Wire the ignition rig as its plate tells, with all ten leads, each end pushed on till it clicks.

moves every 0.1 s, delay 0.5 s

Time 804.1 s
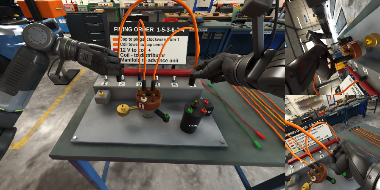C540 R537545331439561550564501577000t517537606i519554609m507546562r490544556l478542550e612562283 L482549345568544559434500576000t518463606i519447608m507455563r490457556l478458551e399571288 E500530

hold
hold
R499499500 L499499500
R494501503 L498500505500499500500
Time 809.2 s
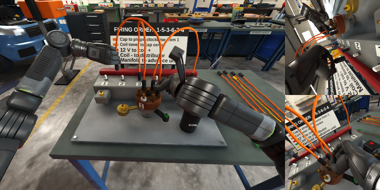C540 R514566346435554553565503576000t518537604i519554606m507544566r490542558l478542551e598576292 L473557381556540573421500561000t518463606i519447608m507455562r490456555l478458550e413567296 E500530

R508493492501500499500t500502500r500499501 L508514505499499499500
R513491489501500498500m500499501r500499501 L507511504
R517486486501500498500 L504505502
R520479482501500498500e516486492
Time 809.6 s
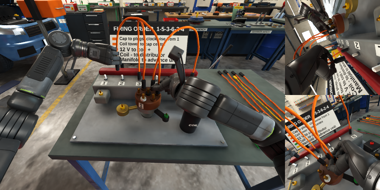C540 R513565346435554553565504576011t518529607i517566608m507544572r490541564l479539559e597576291 L474559382556540572421500561000t518463606i519447608m507455562r490456555l478458550e414567296 E500530

R521476481e517484492 L500500498
R518477483e513486494
R511484489e508492497
R505491495
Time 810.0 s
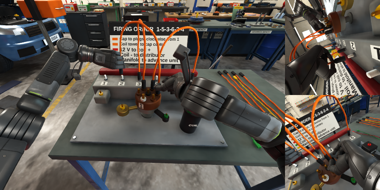C540 R517563342436555554565502576008t517530607i518564608m507543574r490540565l479539559e601574289 L477564384556540573421501561000t518463606i519447608m507455562r490456555l478458550e416569296 E500530

hold
L500499499
hold
hold
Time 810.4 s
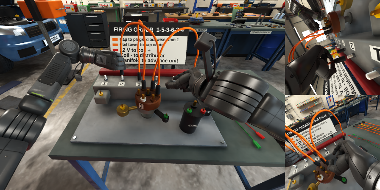C540 R525554336437555554565500576008t517530607i518564608m507543574r490540566l479539559e606568287 L477565384556540573421501561000t518463606i519447608m507455562r490456555l478458550e416570297 E500530

hold
hold
L499498499
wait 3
L499502498500500499500
L499504498500500497500
